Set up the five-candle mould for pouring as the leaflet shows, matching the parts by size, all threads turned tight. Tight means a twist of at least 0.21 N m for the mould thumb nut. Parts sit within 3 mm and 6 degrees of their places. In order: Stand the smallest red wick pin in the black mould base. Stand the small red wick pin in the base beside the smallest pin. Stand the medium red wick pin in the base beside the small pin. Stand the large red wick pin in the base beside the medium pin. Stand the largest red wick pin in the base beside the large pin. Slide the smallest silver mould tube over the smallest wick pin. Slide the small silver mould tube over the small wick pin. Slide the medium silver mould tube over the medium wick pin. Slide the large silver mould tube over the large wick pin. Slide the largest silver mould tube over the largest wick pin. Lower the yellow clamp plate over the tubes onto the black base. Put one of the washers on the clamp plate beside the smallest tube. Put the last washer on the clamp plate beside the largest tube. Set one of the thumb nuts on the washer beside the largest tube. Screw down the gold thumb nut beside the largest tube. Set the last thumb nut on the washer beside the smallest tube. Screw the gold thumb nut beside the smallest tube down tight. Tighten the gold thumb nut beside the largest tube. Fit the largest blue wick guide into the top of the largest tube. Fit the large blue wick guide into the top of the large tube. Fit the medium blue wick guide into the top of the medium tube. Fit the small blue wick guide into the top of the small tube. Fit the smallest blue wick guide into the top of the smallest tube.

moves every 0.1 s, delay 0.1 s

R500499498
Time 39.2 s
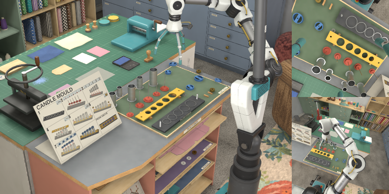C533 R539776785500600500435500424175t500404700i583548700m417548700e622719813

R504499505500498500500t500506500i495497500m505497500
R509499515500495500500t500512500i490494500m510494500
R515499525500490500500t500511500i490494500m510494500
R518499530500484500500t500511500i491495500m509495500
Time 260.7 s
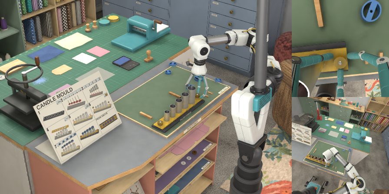C533 R574835777500600500597500524038t500475699i522512700m478513699e653766818

Rt500505500i495497500m504497500
Rt500504500i495497500m504498500
Rt500501500m505498500
Rt500504499i494496498m506497498
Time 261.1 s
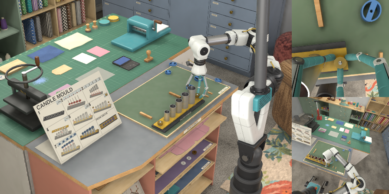C533 R575835777500600500597500524026t500480700i516509700m482510700e653766818

R500499498500503500500t500514495i482489492m518490493
R500499498500507500500t500524491i471483486m529483486
R500499498500511500500t500526490i468481484m532482485
R500498499500512500500
R500498499500512500500t500524491i467482484m530482486
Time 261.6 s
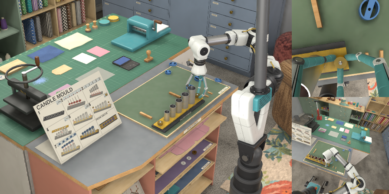C533 R574835777500600500598500518022t500483698i516508699m485509699e653766818

R500498499500511500500i466483484
R500498499501512500500i466484484m528481486
R500498500501512500500
R501498500500512500500i464486484m526479486
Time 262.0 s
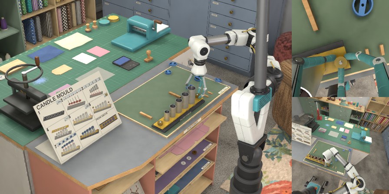C533 R574835777500600500600500504022t500483698i517507699m487510699e652766818

R501498500500512500500
R501498500500512500500i463488484m525477486
R501498499500512500500
R501498498500512500500i465490484m526475485e504497500
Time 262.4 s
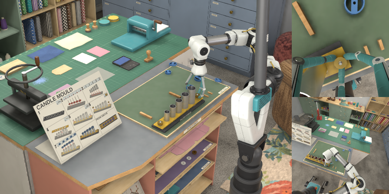C533 R574835777500600500600500490022t500483698i516505699m486512699e653766818

R500498498500512500500
R500498498500511500500i464493485m526473485
R500498498500511500500i464494485m525472485
R500498498501512500500i463495485m524470485
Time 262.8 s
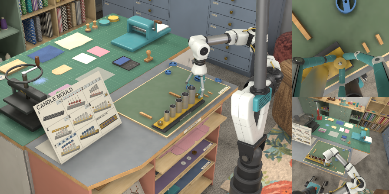C533 R574835777500600500597500477021t500483698i516503698m487513699e653765818

R500498497501512500500
R500498497501512500500i462498485m523468485
R500498497500512500500t501523491i462499485m522466484
R500498497500512500500i461500485m521466485
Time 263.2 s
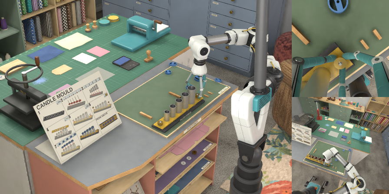C533 R574835777500600500593500464021t500483698i516503698m487513699e653765818

R500498497500512500500
R500498497500512500500t501523492i461501485m521465484
R500498497500512500500t501523492i460502485m521464484
Rt501523492i460504485
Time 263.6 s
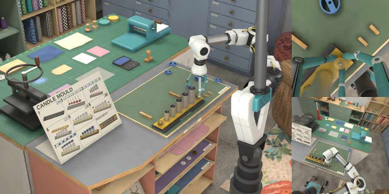C533 R575835777500600500588500452021t500484698i516503698m487512699e653765818

Rt501523492m520463484
hold
hold
Rt501512497i480499494m514484494
Rt500499500i500500501m501500500
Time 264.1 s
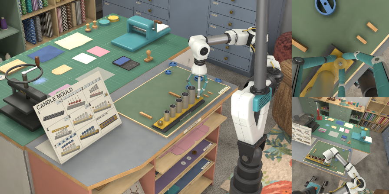C533 R574835777500600500584500446021t500484698i516503698m486512699e653765818

Ri500501500m499500500
R501496498t500499500i500502500m498500500
R501484501t500499500i500503499m497500500
R501471505t500498500m497501500
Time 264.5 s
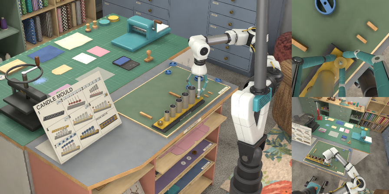C533 R574835777500600500584500446026t500481698i519502699m485514699e653765818

R502462518500498500500t500491500i508509500m492503500
R505464533500496500500t500485501i512512501m488504500e521489498
R507478548500495500500t500482501i515513501m484506500
R508494556500495500500t500486500i512510500m486506500
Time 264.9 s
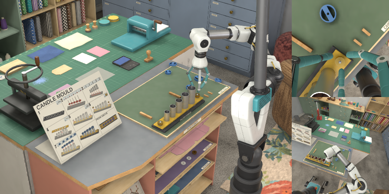C533 R575824783500600500585499447045t500471699i526511699m476516699e656762817

R509507560501495500500t500492500i507506500
R509512561501495500500m496501500
R509514560501495500500
R509514560501495500500
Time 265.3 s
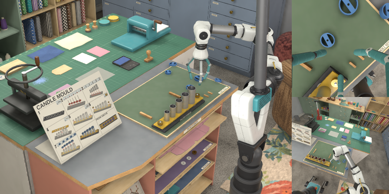C533 R578825803500600499588499453074t500457699i537521699m463522699e665764817

R508514560501495500500
R508513558501496500500e510505499
R508511551501496500500
R506509541501497500500
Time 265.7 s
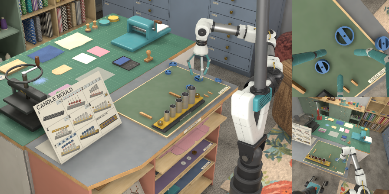C533 R581830825500600499591499458074t500456699i537521699m462521699e669767817

R504505524
R501502510
R500499501
hold
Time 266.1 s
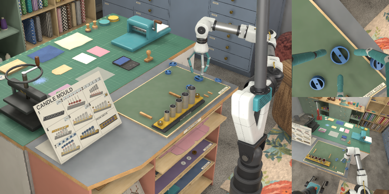C533 R583833836501600499592499460074t500456699i537521699m462521699e669768817

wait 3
R500498498
hold
R500498498
hold
hold
R500509498t500505500i496498500m504498500
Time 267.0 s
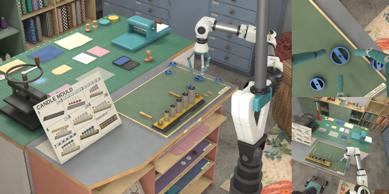C533 R583833836500600500592499460074t500456699i537521699m462521699e669768817

R500520499
R501525499t500505500i496498500m504498500
R500521499i497498500m503499500
R500512498t500507499i491495499m509495499
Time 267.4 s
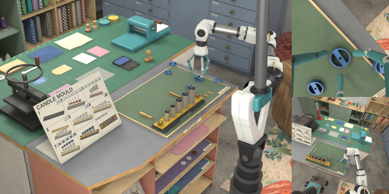C533 R583838836501600500592499460065t500462699i534519699m466520699e669770817

Rt500502500i498499500m502499500
Rt500499500i501501500
hold
hold
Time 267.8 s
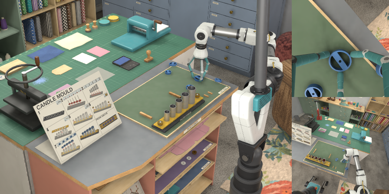C533 R583841836501600500592499460057t500465699i530517699m470518699e670771817

Rt500503500i498499500m502499500
Rt500504500i496498500m504497500
Rt500504500i496498500
Rt500501500i499499500m501499500
Rt500505499i494496499m506497499
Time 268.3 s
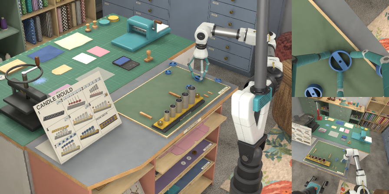C533 R583841836500600500592499460051t500468699i527516699m473516699e670771817

Rt500507499i491495498m509495498
R500496499i492495498
R500493497t500507499i491495498
R498486488500503501500
R495481477500507501500m508495498
R492478468500513500500
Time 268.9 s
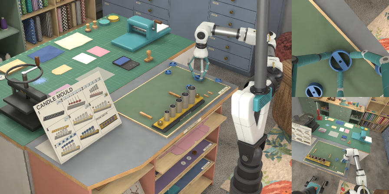C533 R583840835500600500591500459049t500469699i527516699m473515699e670770817

R491477463500518499500
R490477461500521499500
R490477460500522500500e493489500
R491478460500523500500
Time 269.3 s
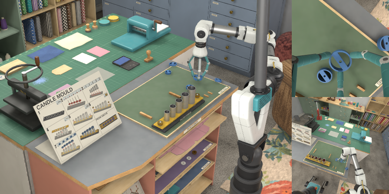C533 R580832823500600500582500443049t500469699i527516699m473515699e668768817

R491478460500523500500
R491478460500523500500
R490478460500523500500
R490477461500523500500
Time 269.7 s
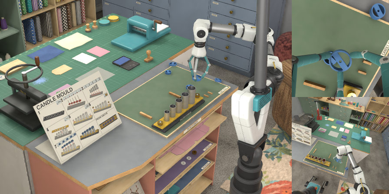C533 R576825810500600500563500423049t500469699i527516699m473515699e664764817

R490478461499523500500
R490478461499523500500
R491478460499523500500
R491478460500523499500
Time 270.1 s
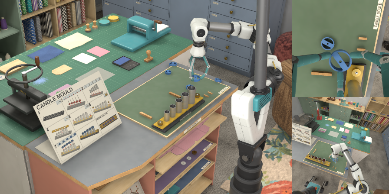C533 R573818797500600500540500408049t500469699i527516699m473515699e658760817

R491478460500523499500e480483497
R490478460500523500500e479483495
R490478460500523500500e481482495
R490478460500523500500e480482494
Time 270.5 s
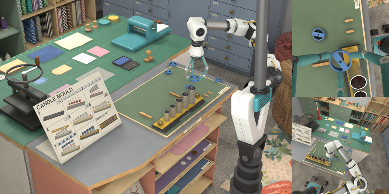C533 R569811783500600500513500401049t500469699i527516699m473515699e650754815

R491479461499522500500
R491481463499520500500
R493484466499517500500
R495490477500511500500
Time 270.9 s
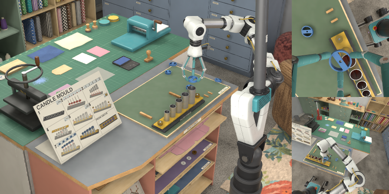C533 R566803770500600500486500401049t500469699i527516699m473515699e642747813

hold
hold
hold
hold
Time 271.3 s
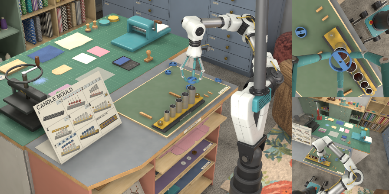C533 R564801765500600500477500403049t500469699i527516699m473515699e638744811

R500499498
hold
R500504498
R500511498
R500518498499500500500i492494498m509496498
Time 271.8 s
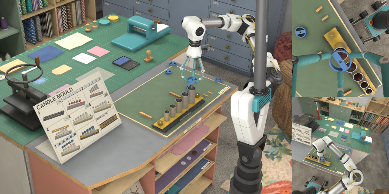C533 R564802765500600500477500403049t500469699i527516699m473515699e638745811

R500520498499499500500
R500517498
R500513498
R500510498
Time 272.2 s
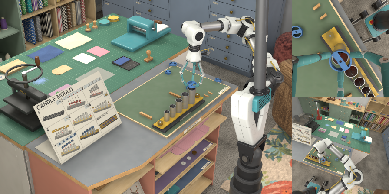C533 R564809765500600499478499403049t500469699i527516699m474516699e638748812

R500509498
R500509498
R500510498
R501508498
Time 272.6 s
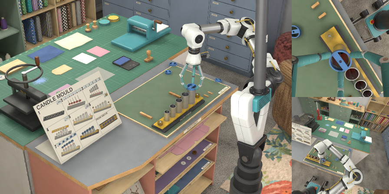C533 R564812764500600499478499403049t500469699i527516699m474516699e638750813

hold
R500501499
hold
hold
Rt500503499i495498499m504497499
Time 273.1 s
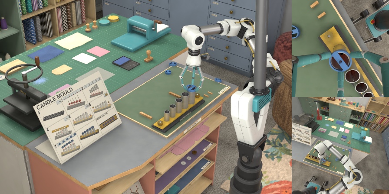C533 R564814764500600499478499403049t500469699i527516699m474516699e638751813

Rt500499500i499500500m499500500
Ri501500500
Rt500498500i501500500m499501500
Rt500498500i502501500m498501500
R500497499t500497500i502501500m498502500
R500486504500497500500t500493500i507504500m493504500
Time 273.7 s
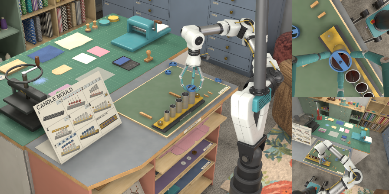C533 R564814765500600499478499403054t500466699i529517699m472517699e638751813

R499475511499493500500t500493500m493504500
R498474525498487499500m495502500
R497483537497482499500e515505504
R497497547497479499500e517511506
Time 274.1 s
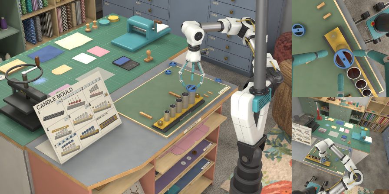C533 R564808768500600498485498401069t500459699i535520699m465521699e640750813

R497506550497478500500
R497511550497477500500
R496514550497477501500
R496514549497477501500
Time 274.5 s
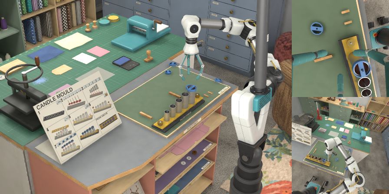C533 R563809785502600494511493401069t500459699i535521699m465520699e645754815

R497514549497478501500
R497513549497477501500
R496514549497477502500
R496514549497477502500
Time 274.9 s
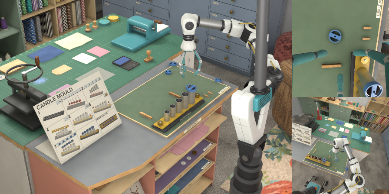C533 R562814803504599489537489408069t500459699i535521699m465520699e646759816

R496514549497478502500
R496514549497478502500
R496514549497478503500
R497514549496477503500
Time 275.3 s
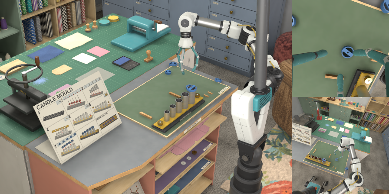C533 R561819820505599485561485422069t500459699i535521699m465520699e644763817

R497513549496477503500
R496514549496477503500
R496514548497478503500
R497512544497480504500
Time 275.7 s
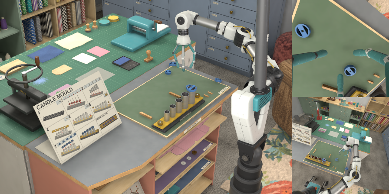C533 R560825838506598481580483442069t500459699i535521699m465520699e636766816

R498510538498483503500
R499506524499488502500
hold
R500499501
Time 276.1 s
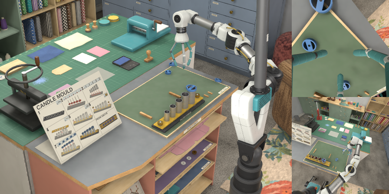C533 R559829852507597478591484461069t500459699i535521699m465520699e625767813

hold
hold
B501499500
B508495500
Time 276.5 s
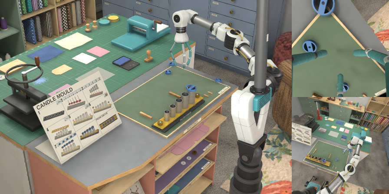C533 R559829853507597478592485463069t500459699i535521699m465520699e624767813

B520489500
B534482500
B544477500
B549475500
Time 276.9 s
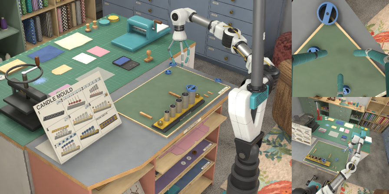C533 R555829860507598479592485463069t500459699i535521699m465520699e621767821

B547476500
B539480500
B527487500
B513495500
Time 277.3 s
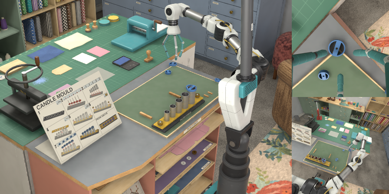C533 R547830882507597478592485463069t500459699i535521699m465520699e613767841

hold
hold
hold
hold
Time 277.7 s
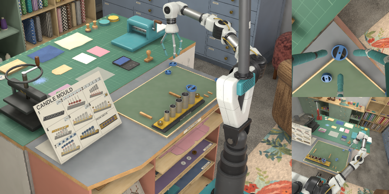C533 R545829883507597479592485463069t500459699i535521699m465520699e611767844

hold
hold
hold
hold
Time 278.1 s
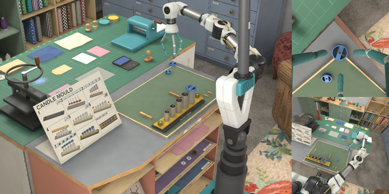C533 R546829884507597479592485463069t500459699i535521699m465520699e611767844

hold
R501509496499500501500t500502500i498499500m501499500
R502520495499500502500t500504500i496498500m504498500
R502528494t500504500i496497500
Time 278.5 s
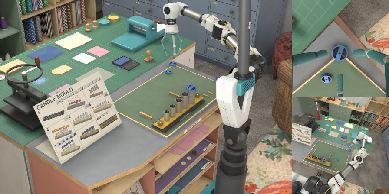C533 R546831884507597478592485463068t500460699i534520699m465520699e611767844

R502529494499500502500t500504500i496498500m504498500
R501523494i497498500m503498500
R501518495t500507499i491495498m509494498
R501509496t500501500i498499500m501499500
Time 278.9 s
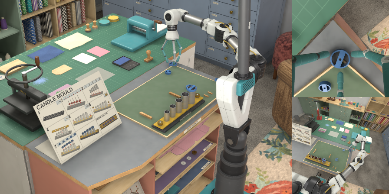C533 R546841882505597477592487463056t500465699i529517699m470517699e615773845

Ri502501501m498501501
Rt500498501i504502501
hold
hold
Rt500505500i496498500m505498500
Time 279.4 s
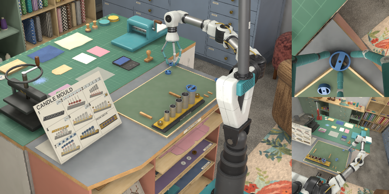C533 R546843882505597477592487463056t500466700i530517700m471517700e616774846

R499498499
Rt500505500i496497500m504498500
Rt500503499i496498499m503498499
Rt500507498i491495497m509494497
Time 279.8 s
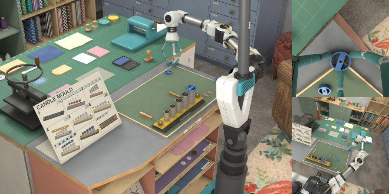C533 R545842882505597477592487463048t500470700i527515700m474515700e615774846

hold
R501496498i492495498
R501493497m508496498
R501484490501501500500
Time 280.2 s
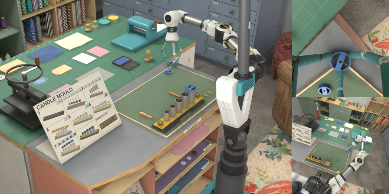C533 R546842882505597477592487463045t500471699i526515699m475514699e615774846

R501476480501502500500
R503472463502504499500
R504473449502505499500
R505476439503506499500
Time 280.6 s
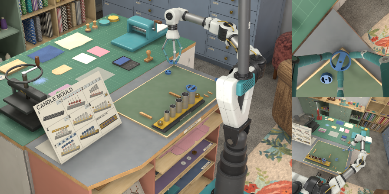C533 R546835874505598479591487460045t500471699i526515699m475515699e620771847

R506479436503506499500
R506480435503507499500
R505480435502507499500
R505480436502507500500
